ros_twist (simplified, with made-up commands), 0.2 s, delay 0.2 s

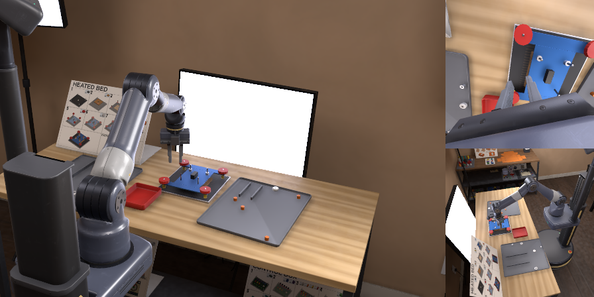R 654 75 97, 1 0 -100, 44 -90 0, 29. Base. Camera -966 -744 976, 85 33 -42, 37 -93 3

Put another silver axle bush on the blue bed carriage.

twist: {linear: {x: -0.064, y: 0.147, z: -0.002}, angular: {x: -0.03, y: 0.00, z: 0.71}}
gripper: {position: 0.029}
cmd_vel: {linear: {x: 0.000, y: 0.000}, angular: {z: 0.00}}
